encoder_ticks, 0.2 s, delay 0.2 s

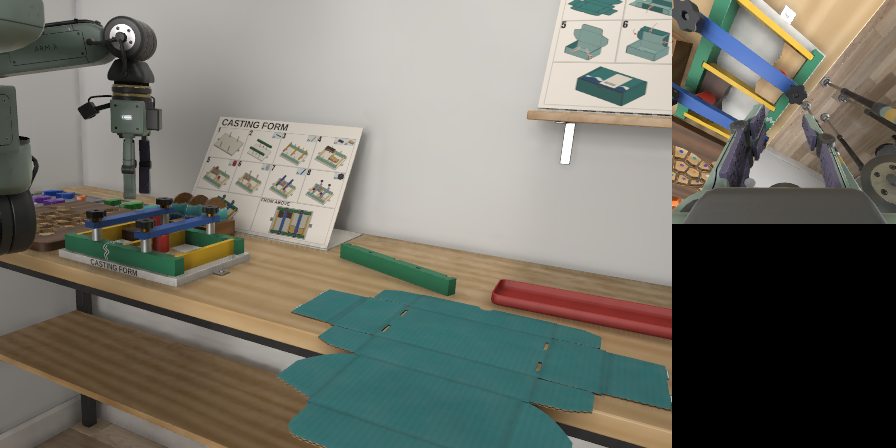R joints -78 115 51 129 -134 -100 -9, 495 2 1008, 0 1 -100, -82 -57 -1, 48. Torso joints 577. Base. Camera -202 -747 1173, 87 44 -22, 46 -89 6
1161,3356,2631,3518,525,907,1948,48,577,0,0,2048

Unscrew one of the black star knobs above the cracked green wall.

1240,3348,2634,3520,528,906,1904,48,576,0,0,2048
